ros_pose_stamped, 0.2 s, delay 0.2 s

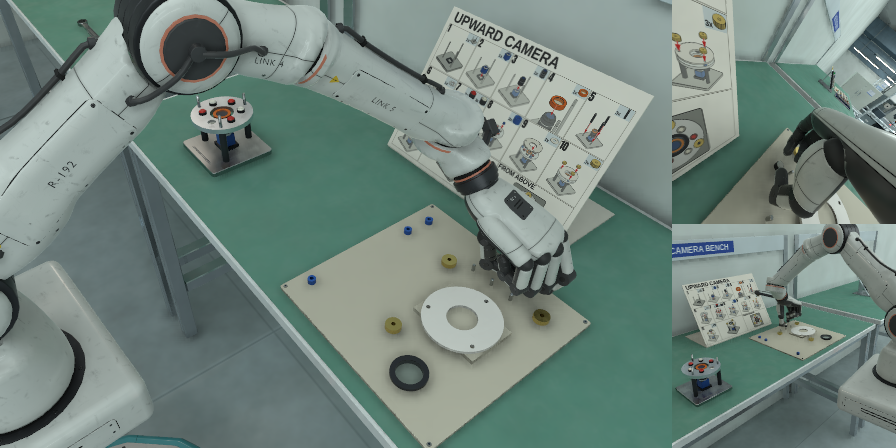R 729 -284 15, 1 -9 -100, 18 -98 9, 13, tips 24 42 154, 24 91 156, 9 61 106, -14 57 93, -30 56 84. Camera 101 -565 720, 48 56 -68, 76 -65 0
pose: {position: {x: 0.7286, y: -0.2843, z: 0.0148}, orientation: {x: 0.995, y: 0.092, z: 0.002, w: 0.045}}
gripper: {position: 0.0127}
thumb: {thumb_x: 0.0242, thumb_y: 0.0422, thumb_z: 0.1541}
index: {index_x: 0.0245, index_y: 0.0912, index_z: 0.1564}
middle: {middle_x: 0.0093, middle_y: 0.0613, middle_z: 0.1055}
ring: {ring_x: -0.0137, ring_y: 0.0566, ring_z: 0.0934}
little: {little_x: -0.0301, little_y: 0.0556, little_z: 0.0844}

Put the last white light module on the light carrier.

pose: {position: {x: 0.7280, y: -0.2848, z: 0.0068}, orientation: {x: 0.995, y: 0.092, z: 0.002, w: 0.043}}
thumb: {thumb_x: 0.0243, thumb_y: 0.0423, thumb_z: 0.1541}
index: {index_x: 0.0243, index_y: 0.0909, index_z: 0.1562}
middle: {middle_x: 0.0093, middle_y: 0.0614, middle_z: 0.1058}
ring: {ring_x: -0.0137, ring_y: 0.0566, ring_z: 0.0933}
little: {little_x: -0.0298, little_y: 0.0555, little_z: 0.0845}
